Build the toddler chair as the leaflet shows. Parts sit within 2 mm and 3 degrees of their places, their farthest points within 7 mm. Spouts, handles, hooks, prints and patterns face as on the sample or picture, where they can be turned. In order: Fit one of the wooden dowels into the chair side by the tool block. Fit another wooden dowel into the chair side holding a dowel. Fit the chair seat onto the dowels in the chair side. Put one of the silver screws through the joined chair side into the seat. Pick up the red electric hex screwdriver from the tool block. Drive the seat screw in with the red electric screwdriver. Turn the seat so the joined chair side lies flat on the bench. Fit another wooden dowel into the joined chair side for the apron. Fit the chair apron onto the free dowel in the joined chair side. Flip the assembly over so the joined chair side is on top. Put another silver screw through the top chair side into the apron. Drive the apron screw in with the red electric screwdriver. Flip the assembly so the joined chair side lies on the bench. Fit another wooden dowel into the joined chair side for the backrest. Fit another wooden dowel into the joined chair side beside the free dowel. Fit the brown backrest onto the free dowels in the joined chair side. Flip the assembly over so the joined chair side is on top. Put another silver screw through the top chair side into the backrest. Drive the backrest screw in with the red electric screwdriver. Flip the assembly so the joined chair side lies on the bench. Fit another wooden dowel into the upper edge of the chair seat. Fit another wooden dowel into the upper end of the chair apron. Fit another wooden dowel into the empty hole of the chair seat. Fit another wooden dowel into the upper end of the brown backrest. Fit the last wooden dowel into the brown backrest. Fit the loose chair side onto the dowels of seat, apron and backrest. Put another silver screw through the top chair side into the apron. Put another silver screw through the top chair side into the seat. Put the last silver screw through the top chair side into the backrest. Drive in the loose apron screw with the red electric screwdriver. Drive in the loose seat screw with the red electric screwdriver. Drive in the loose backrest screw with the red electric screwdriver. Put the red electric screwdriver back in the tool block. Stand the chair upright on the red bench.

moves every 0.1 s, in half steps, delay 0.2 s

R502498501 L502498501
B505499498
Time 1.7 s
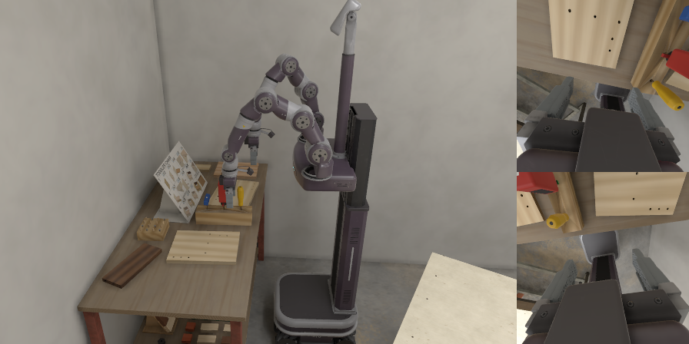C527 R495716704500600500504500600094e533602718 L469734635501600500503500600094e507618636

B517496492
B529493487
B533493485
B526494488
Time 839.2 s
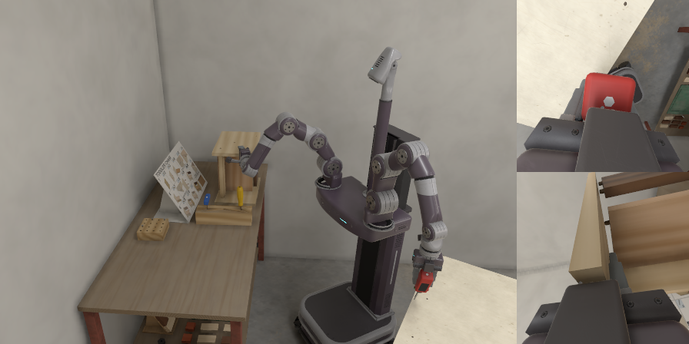C527 R477713731478499597500600501022e532660682 L651763537500600500403500524046e636650577

R503502499
R503500499
hold
R504498501
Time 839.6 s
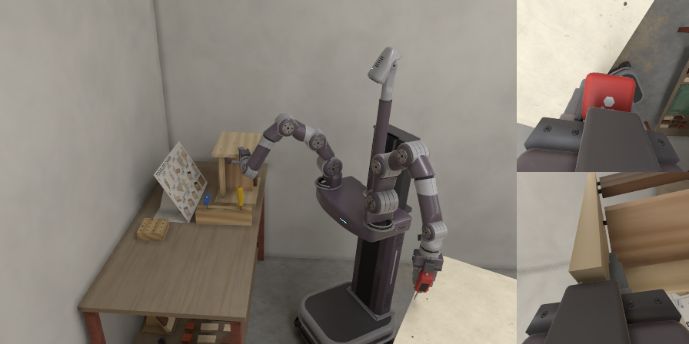C527 R477715731478498597500600502022e531661681 L651763537500600500403500524046e636650577

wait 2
R504500501
hold
R504502501
R504506501
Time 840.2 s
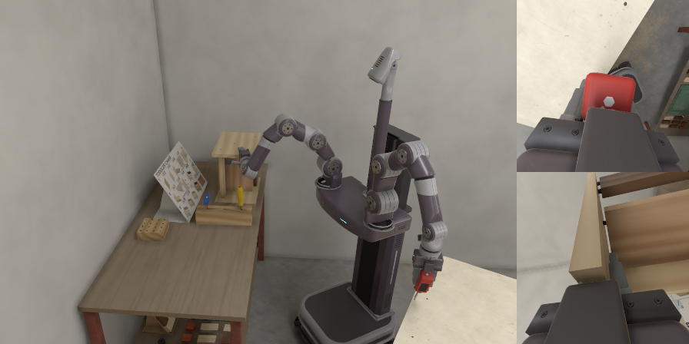C527 R477715731478498597500600502022e530661681 L651763537500600500403500524046e636650577

hold
R504506501
hold
hold
hold
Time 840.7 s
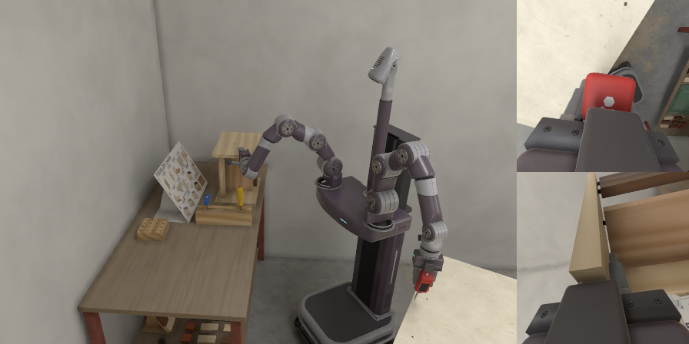C527 R477715731478497597500600503022e530662681 L651763536500600500403500524046e636650577

R504504501
R504502501503500502500
R503500502
R503498502504500501500
R503496502506500502500
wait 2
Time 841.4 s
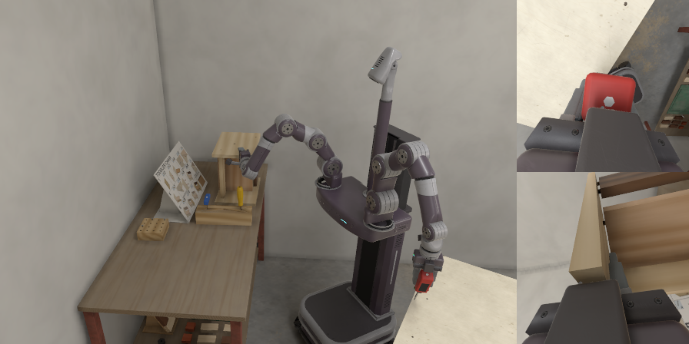C527 R477715731478497597500600503022e530662681 L651763536500600501403500524046e636650577

R503498502506500499528
hold
hold
hold
hold
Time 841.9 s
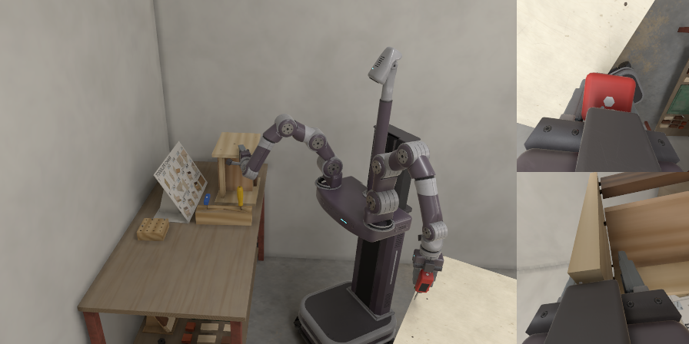C527 R478715731477496597500600504050e530662681 L651763536500600500403500524046e636650577

hold
R503500492
R504500483
R508500469
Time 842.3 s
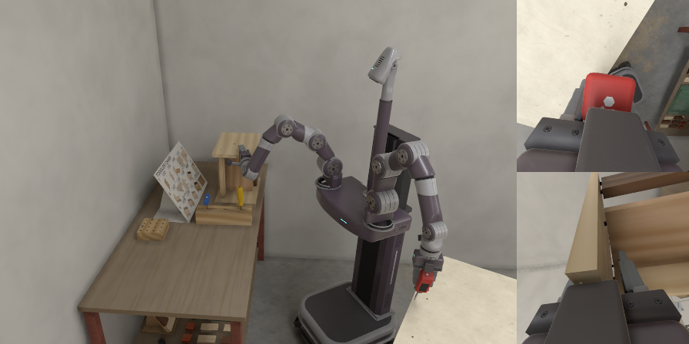C527 R478715731477495597500600505050e530662681 L651763536500600500403500524046e636650577

R512500457
R514500442
R515502433
R517502432
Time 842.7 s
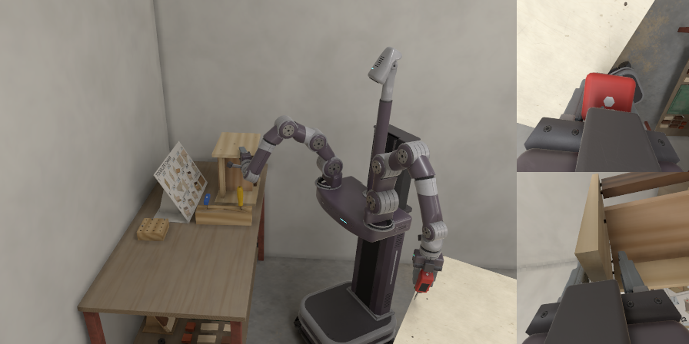C527 R479715724477495597500600505050e530663677 L651763536500600500403500524046e636650577

R517502432
R515502441
R513502451
R508502467
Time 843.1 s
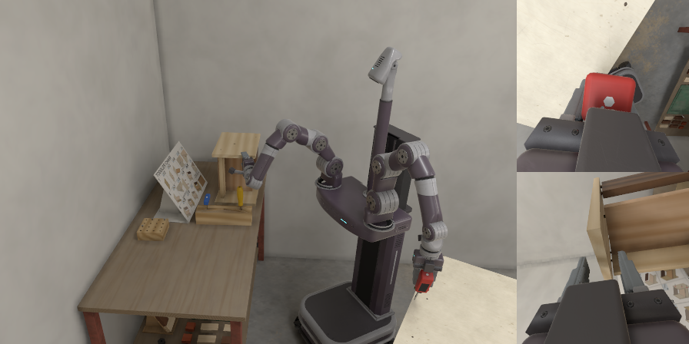C527 R482716709477495597500600505050e532664668 L651763536500600500403500524046e636650577

R505500482
R503498492
hold
R501500503
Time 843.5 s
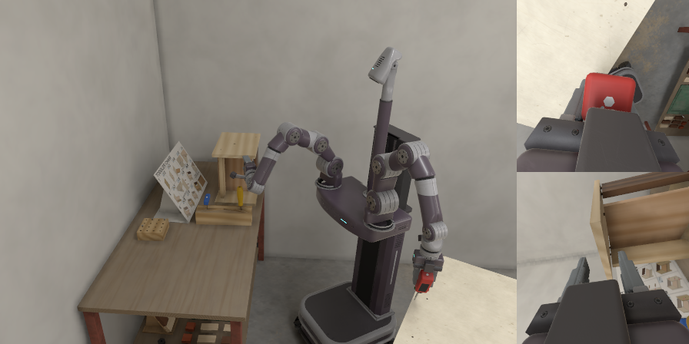C527 R484716701477495597500600505050e534665663 L651763536500600501403500524046e636650577

hold
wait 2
R501496503 L501494503
R501490503e497486498 L501486503
R501480503e497476498 L502476501
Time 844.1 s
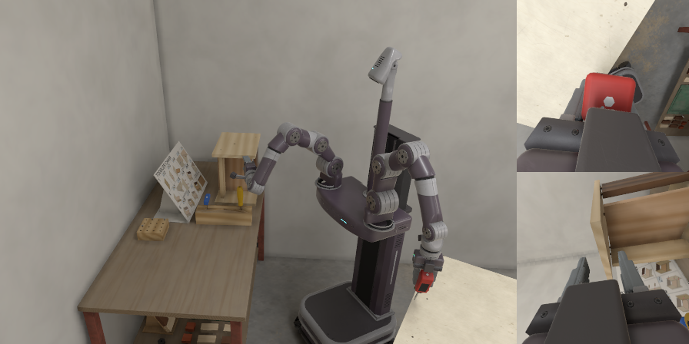C527 R484716700477495597500600505050e534665663 L651763536500600501403500524046e636650577

R501472503e498468499 L502468501
R501464503 L501462503
R501454503e505458503 L501452503e496466514
R502452504e502450501 L501448503e497458508
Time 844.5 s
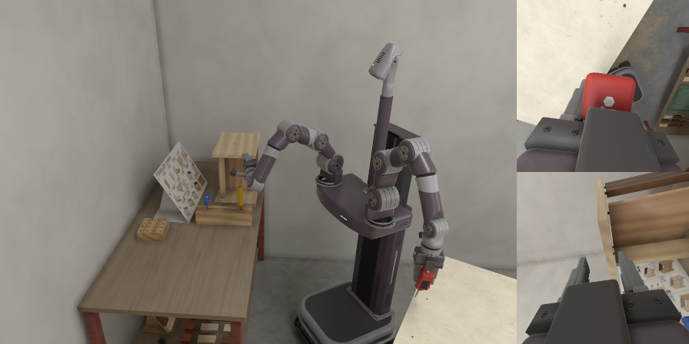C527 R484712700477495597500600505050e533661663 L651759536500600501403500524046e636646576

R501450503e500450500 L501448503e500452500
R502456501e498456499 L501454503e501456498
R502456501e500456500 L501454503e500456500
R501456503e500456500 L501454503e500456500
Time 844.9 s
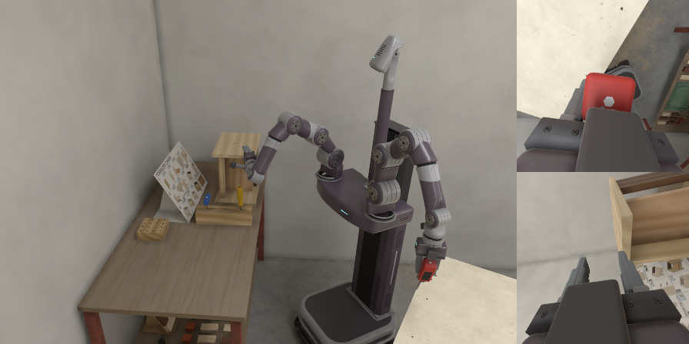C527 R484702700477495597500600505050e534651663 L651748536500600500403500524046e636637578

R501456503e500456500 L501454503e500456500
R501456503e500456500 L502452501e500456500
R501456503e500456500 L502452501e499456502
R501456503e500456500 L501454503e499456502
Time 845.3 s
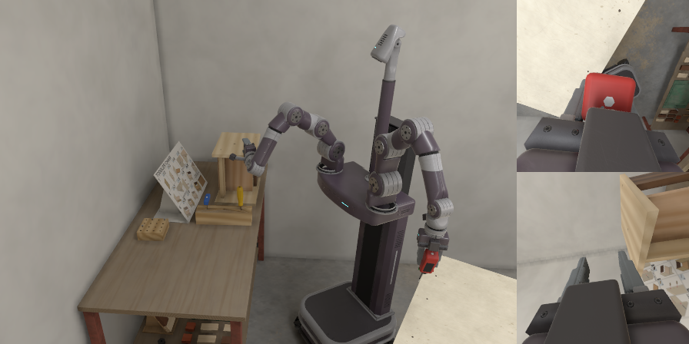C527 R484692700477495597500600505050e534641663 L651739537500600501403500524046e636627578

R502458504e500456500 L499454502e500456500
R502458504e500456500 L499454502e500456500
R501458503e500456500 L501454503e500456500
R501456503e500456500 L501452503e499456502
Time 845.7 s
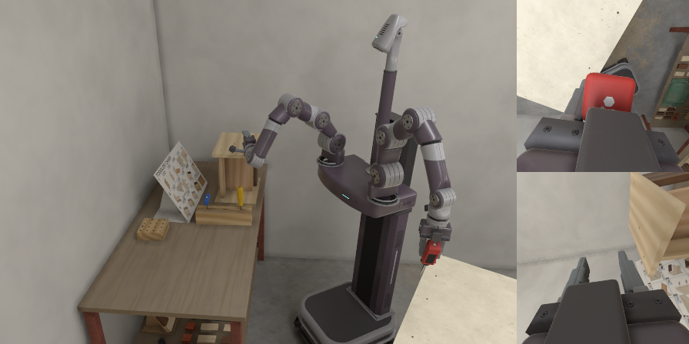C527 R484682700477495597500600505050e534631663 L651729536500600501403500524046e636618578

R501454503e502454501 L501450503e499456502
R501454503e502456501 L501452503e500456500
R501458503e500458500 L502456504e500458500
R501460503e498458499 L502458501e500460500
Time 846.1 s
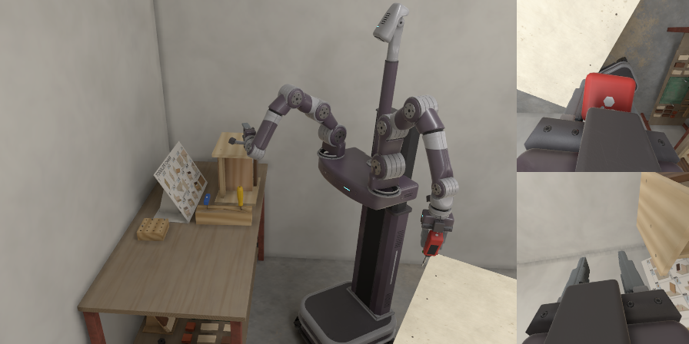C527 R484673700477495597500600505050e534621663 L651719536500600501403500524046e636608578

R501458503e500458500 L502454501e500458500
R501460503e500460500 L501456503e501458498
R502468504e497464498 L501466503e502462494
R502478504e495472497 L501476503e502472494
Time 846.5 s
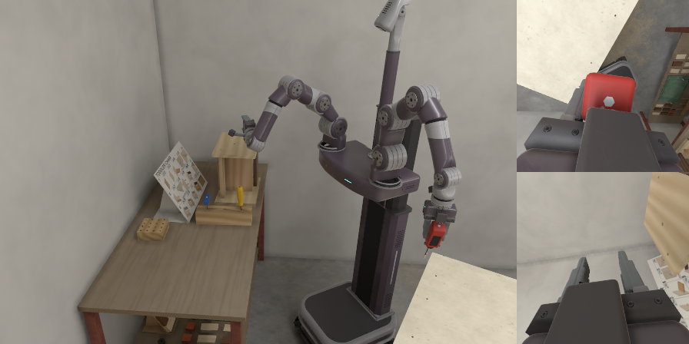C527 R484663700477495597500600505050e534612663 L651710536500600501403500524046e636598578

R501488503 L501484503e501486498
L501492503
hold
hold
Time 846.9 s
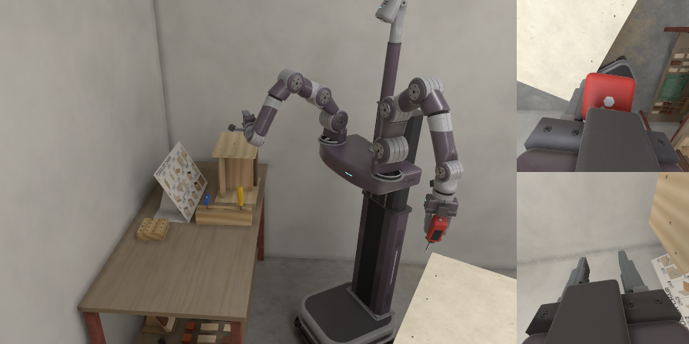C527 R484658700477495597500600506050e533607663 L651705536500600501403500524046e636593577

hold
R497498508500498493500
R490498515501494484500
R481496528505490470500
R475496538510486459500
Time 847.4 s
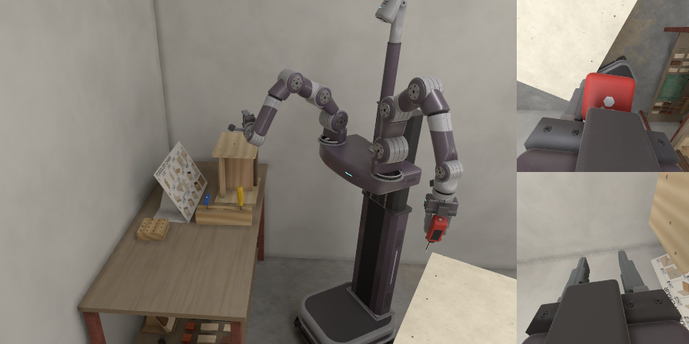C527 R484658700477495597502600506050e533606663 L651705536500600501403500524046e636593577

R468496544512482450500
R465496546514478442500
R463494545518476440500
R462494542522474442500
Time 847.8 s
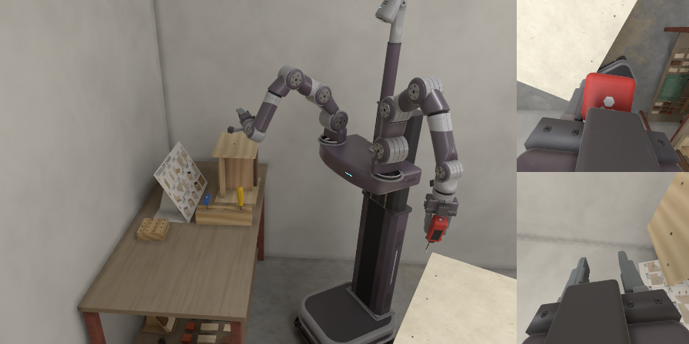C527 R478658707466497594530594513050e533603668 L651705536500600501403500524046e636593577

R466494537525472444500
R467494536525470444500
R467494531527470446500
R471496529530468448500
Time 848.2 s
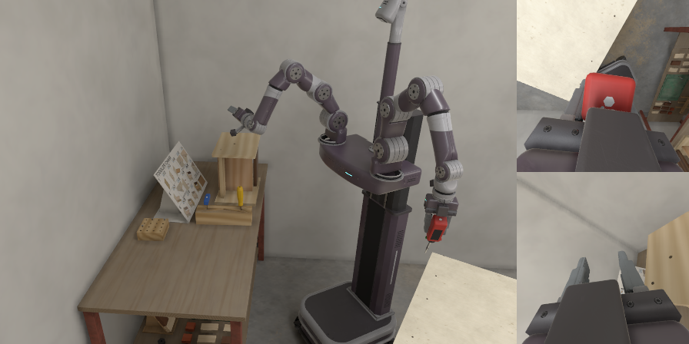C527 R470657716449501586563569536050e535599676 L651705536500600501403500524046e636593577

R472500527530466451500
R475502524532466452500
R478508522532464452500
R483512522531462453500
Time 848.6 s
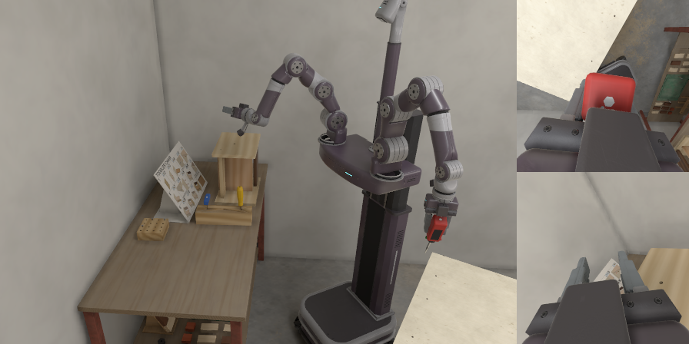C527 R463657722432508573572530563050e539595685 L651705536500600501403500524046e636593577

R489520524530462455500
R494524523528464458500
R499518516515476474500
R500504507504492491500e516502508 Le500498500
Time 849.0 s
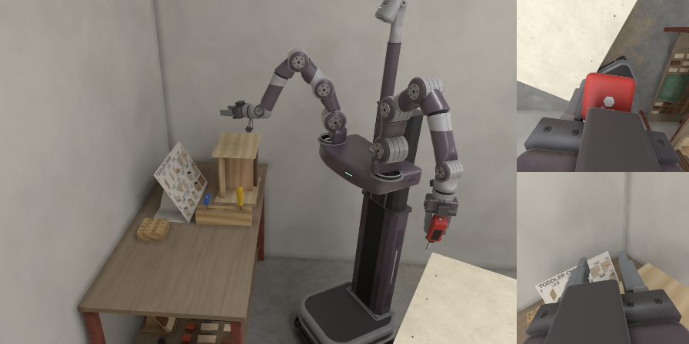C527 R459660727419519556555489583050e543591693 L651705537500600501403500524046e636593577

hold
hold
hold
R503512509505492489460
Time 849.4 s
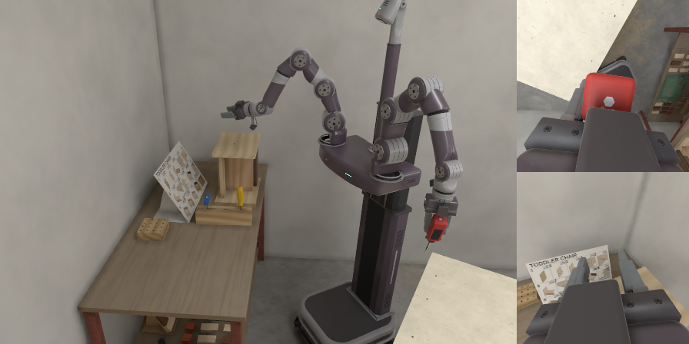C527 R459663729416525549544477587050e546591696 L651705537500600500403500524046e636592577

R508536527514476468460
R521554545515470455460
R533564558512474450480
R544566568506484451500
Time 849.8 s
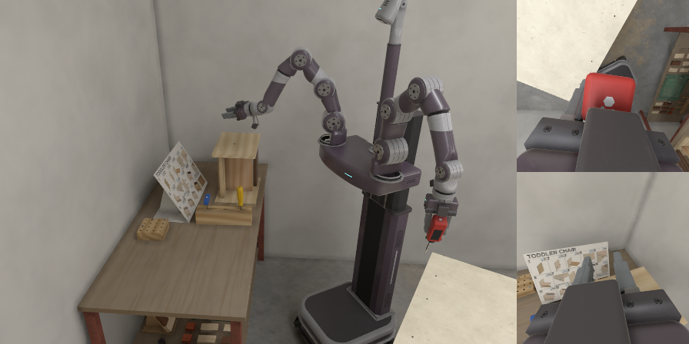C527 R459666731416532543533468589020e546591699 L651705536500600501403500524046e636592577

R553566576498496456500
R559560580491508463500
R564556581486516467500
R568552581485522468500
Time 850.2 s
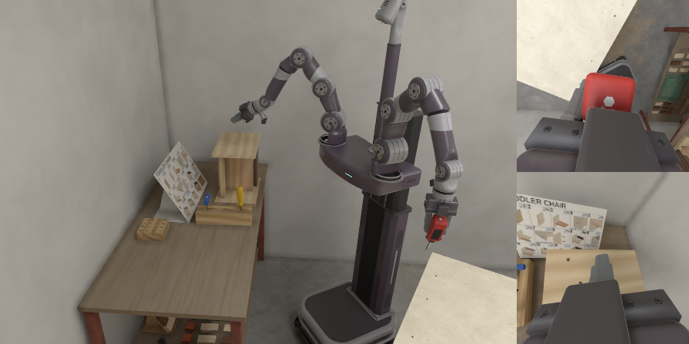C527 R468681745427559534508457590000e548591708 L651705537500600500403500524046e636592577

R572552579482526469500
R569546573482522473500
R558538558480516480500
R552534549479512484500
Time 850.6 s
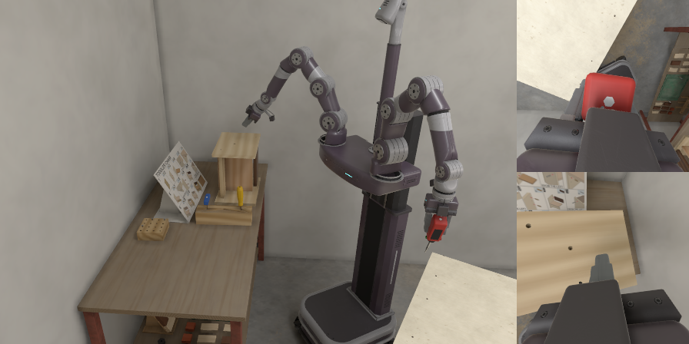C527 R483693762449579535511466593000e548594717 L651705537500600500403500524046e636592577

R548532547476506489500
R539532545473498494500
R525532538470492502500
R507528526474488507500
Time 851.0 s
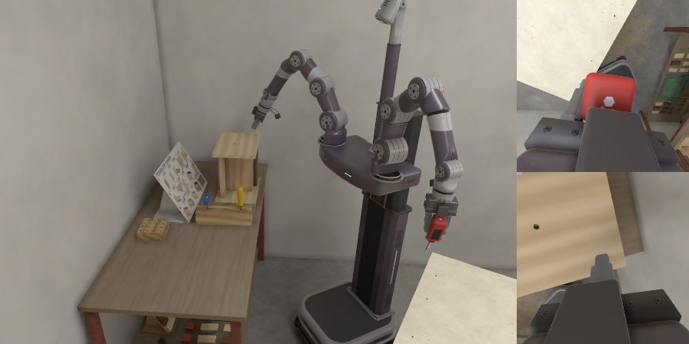C527 R494701774463590525516479596000e549599727 L651705537500600500403500524046e636592577

R496526514484490509500
R494526506493494507500
R496524499
R498520499
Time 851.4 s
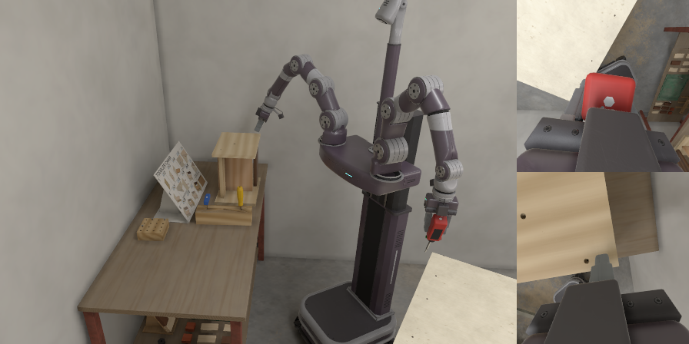C527 R497708780460591506509498600000e550607738 L651705537500600500403500524046e636592577

R498514499
R501512498
R498512499
R498514499498500499500
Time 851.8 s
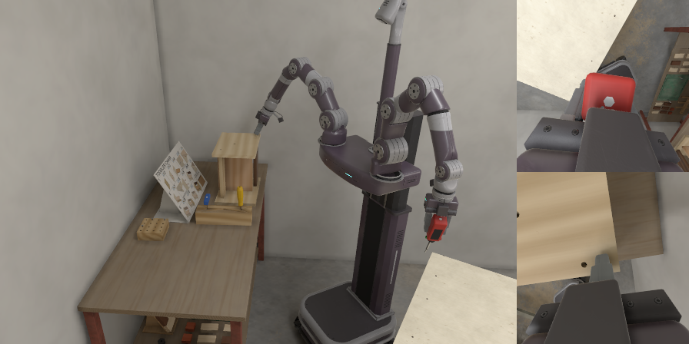C527 R497712780458591504508499600000e549610740 L651705537500600500403500524046e636592577

hold
hold
R498514499
hold
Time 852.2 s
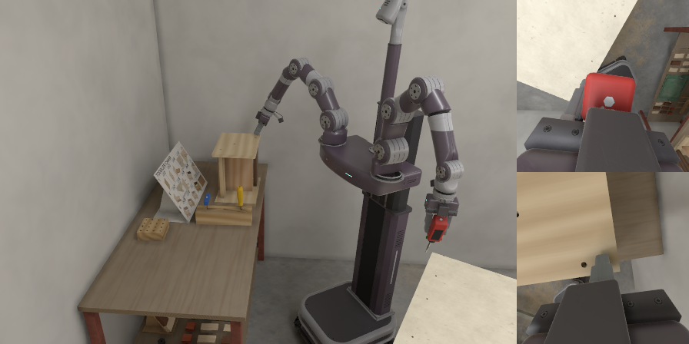C527 R497712780458591504508499600000e549610740 L651705536500600500403500524046e636592577

R498518499
R498520499
R497522498
R496524499
R496526499
hold
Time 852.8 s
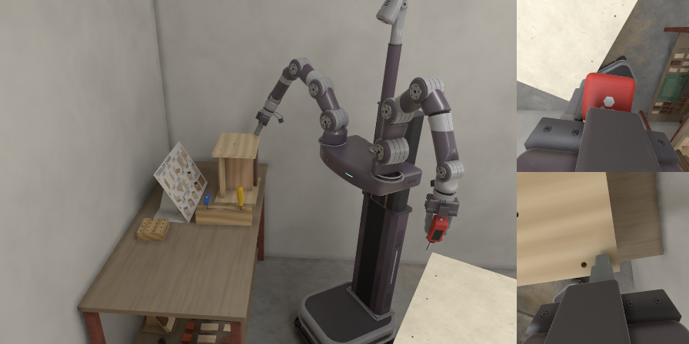C527 R497713780457590505508499600000e549611740 L651705536500600501403500524046e636592577

hold
R496518499
R498510499
R500492500
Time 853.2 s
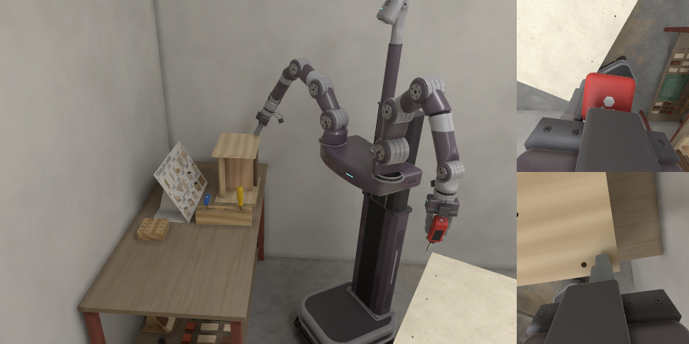C527 R497713780457590505508499600000e549611741 L652705536500600501403499524046e636592577

R499472497
R489456488
R476454472
R456468454
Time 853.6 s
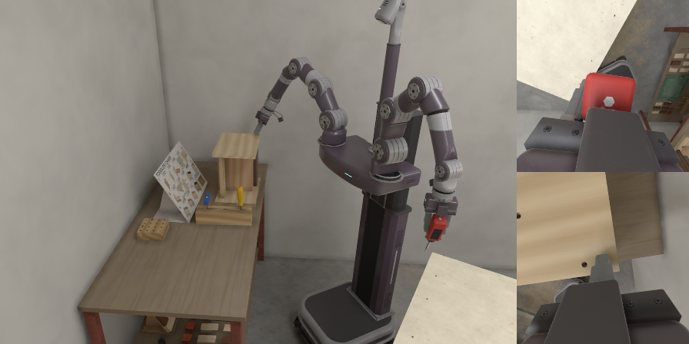C527 R496712780458591504508500600000e550609739 L651705537500600500403500524046e636592577

R437484439
R422496429
R414502424
R413502421
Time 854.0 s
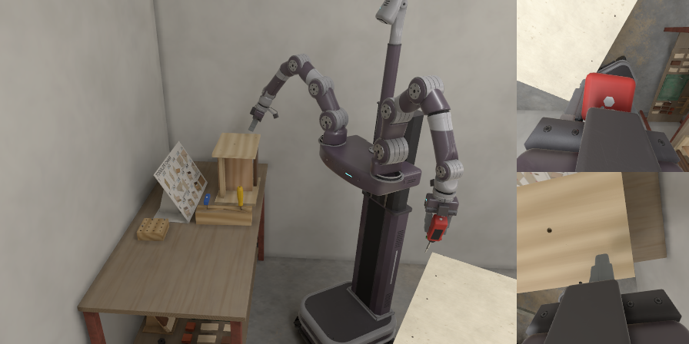C527 R489704773458591504509499600000e546605732 L651705537500600500403500524046e636592577

R415502422
R417502423
R420504425
R433510439
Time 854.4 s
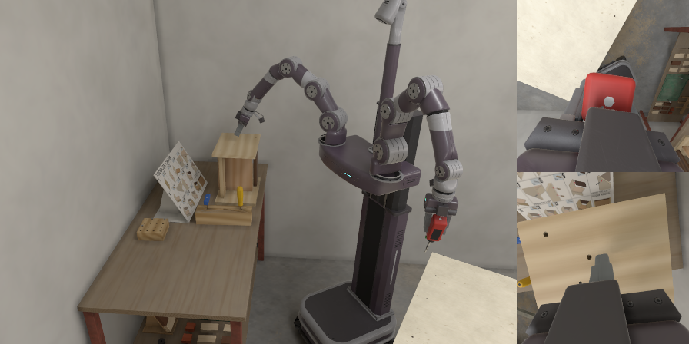C527 R468704754459591504508499600000e536607724 L651705537500600500403500524046e636592577

R449518454
R470524473
R486526488
R495524497
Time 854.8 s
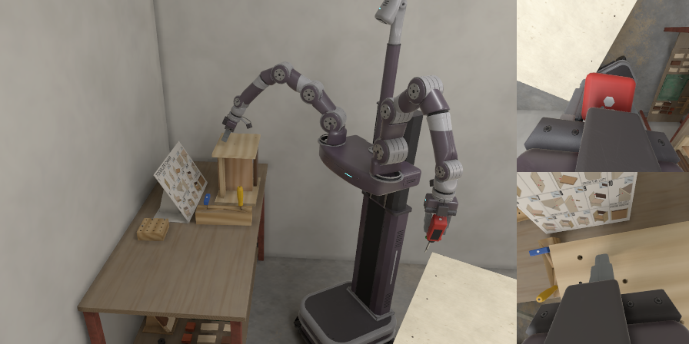C527 R453707740458591504508499600000e527612717 L651705537500600500403500524046e636592577

R500518500
R502516501
R499512502
R499512502
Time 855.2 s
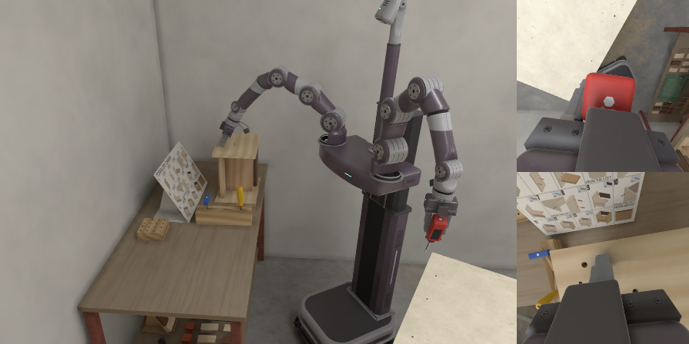C527 R451712739458591504508499600000e525615717 L651705537500600500403500524046e636592577

R499514502
hold
hold
R499516502
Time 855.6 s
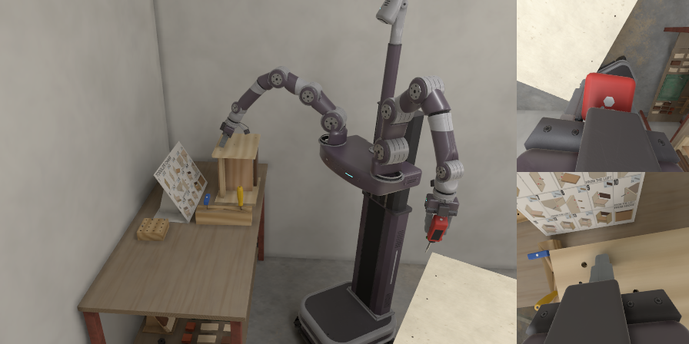C527 R451713739457590504508499600000e524616717 L651705536500600501403500524046e636592577

R499518502
R499520502
R496524502
R496526502
R496526502
hold
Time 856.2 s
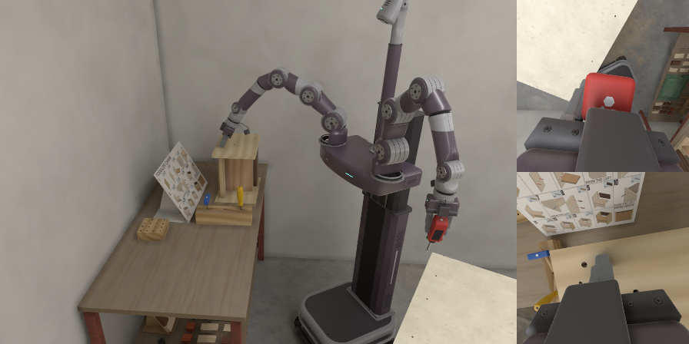C527 R451713739457590504508499600000e524616717 L652705536500600501403499524046e636592577

hold
R496520502
R499512502
R501496503
R505478503
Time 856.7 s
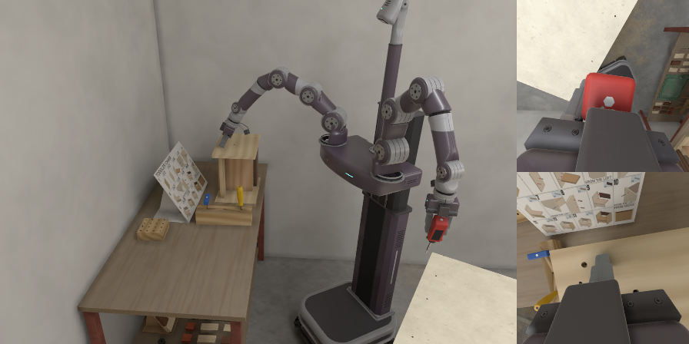C527 R451713739457590504508499600000e524617717 L651705536500600501403500524046e636592577

R515460510
R529454517
R551464529
R568480543
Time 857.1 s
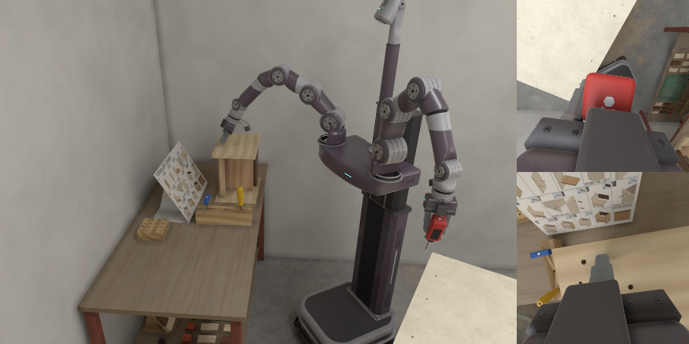C527 R453708740458591504508499600000e526613717 L650705537500600500403500524046e636592577

R581494556
R589502561
R593504562
R593504562
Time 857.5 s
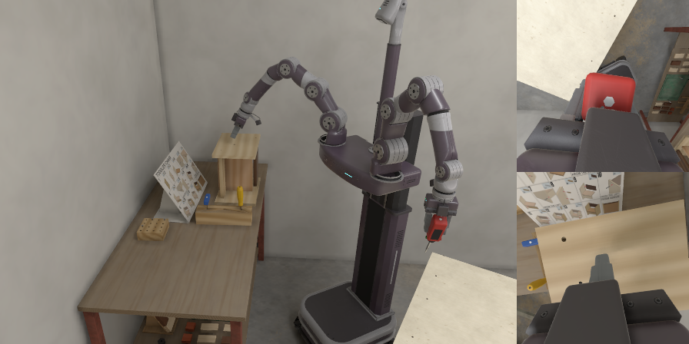C527 R468704750458590504508499600000e535606720 L651705537500600500403500524046e636592577

R588508559
R581512551
R563518539
R542524528
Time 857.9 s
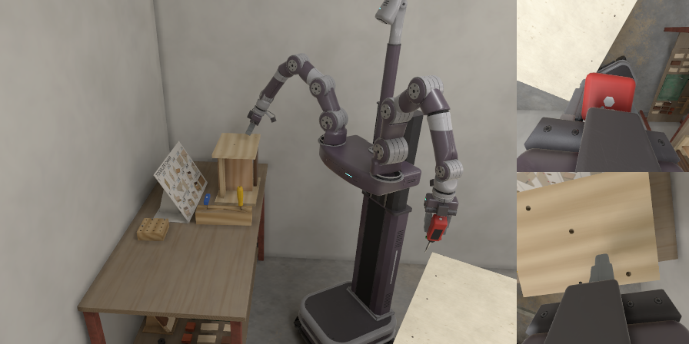C527 R486705762458590504508500600000e546603727 L651705537500600500403500524046e636592577

R521528516
R507528504
R500522500
R497516501
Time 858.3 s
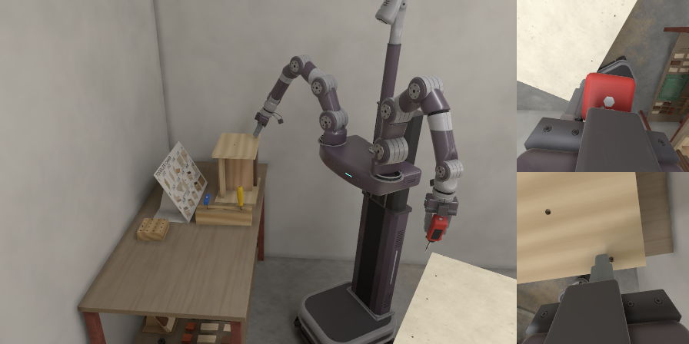C527 R496711768458591504508500600000e550605732 L651705537500600500403500524046e636592577

R497514501e492506509 Le498500503
R498514499
R498518499
hold
